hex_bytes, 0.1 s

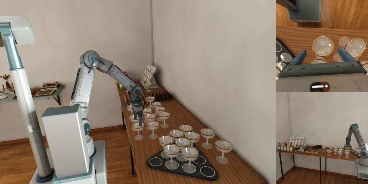R -38 588 1141, 0 100 0, -31 0 95, 110. Base. Camera 729, -2 31 95, 100 6 0

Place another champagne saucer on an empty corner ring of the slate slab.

803806809800800800000800800800
